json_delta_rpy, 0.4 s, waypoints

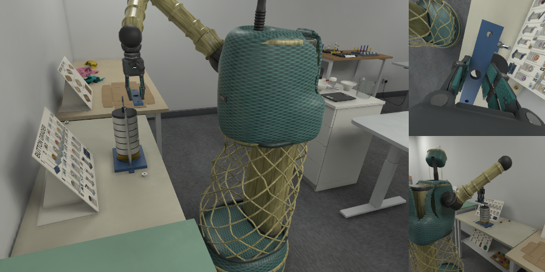R 547 -131 319, -1 1 -100, 99 -13 -1, 36. Base. Camera 812 995 698, -42 -79 -45, -89 45 4

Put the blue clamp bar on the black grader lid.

{"arm": {"position": {"x": 17.9, "y": -6.2, "z": 2.4}, "rotation": {"roll": -0.2, "pitch": -0.2, "yaw": 0.0}, "grip": 0.23}}
